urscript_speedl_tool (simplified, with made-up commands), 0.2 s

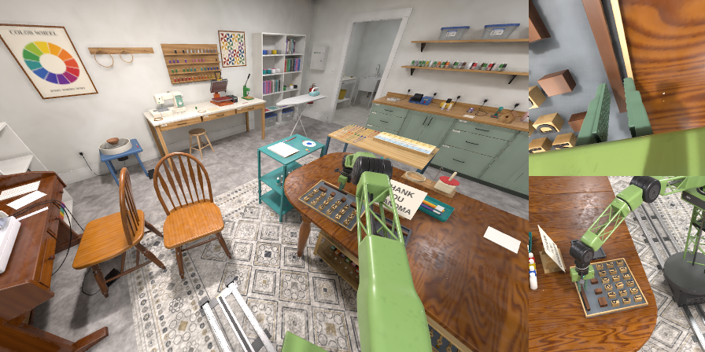R 568 852 994, 0 100 0, 71 -1 70, 21. Base. Camera 879, 0 59 81, 100 0 0

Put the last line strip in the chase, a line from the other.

speedl(in_tool([0.001, 0.000, 0.036, 0.00, 0.00, 0.00]), a=5)
rq_move(204)
set_base([0.000, 0.000, 0.00])
